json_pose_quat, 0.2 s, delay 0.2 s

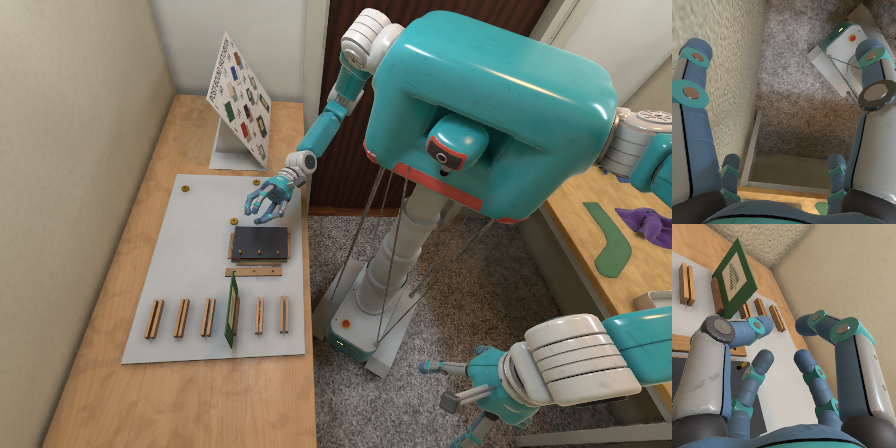R 341 -356 152, 100 3 -7, 3 -100 -1, 30, tips 0 -22 123, 22 0 123, 0 22 123, -22 0 123. L 518 180 298, 0 0 -100, 0 -100 0, 126, tips 0 73 123, 73 0 123, 0 -73 123, -73 0 123. Base. Camera 714 -18 793, -57 -20 -79, -48 87 13
{"right": {"position": [0.341, -0.356, 0.152], "rotation": [0.013, -0.731, -0.009, -0.682], "gripper": 0.030, "thumb": [0.000, -0.022, 0.123], "index": [0.022, 0.000, 0.123], "middle": [0.000, 0.022, 0.123], "ring": [-0.022, 0.000, 0.123]}, "left": {"position": [0.518, 0.180, 0.298], "rotation": [0.000, 1.000, 0.001, -0.001], "gripper": 0.126, "thumb": [0.000, 0.073, 0.123], "index": [0.073, 0.000, 0.123], "middle": [0.000, -0.073, 0.123], "ring": [-0.073, 0.000, 0.123]}, "base": [0.000, 0.000, 0.000]}

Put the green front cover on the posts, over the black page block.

{"right": {"position": [0.399, -0.353, 0.154], "rotation": [-0.023, -0.733, -0.160, -0.660], "gripper": 0.029, "thumb": [0.000, -0.021, 0.123], "index": [0.021, 0.000, 0.123], "middle": [0.000, 0.021, 0.123]}}
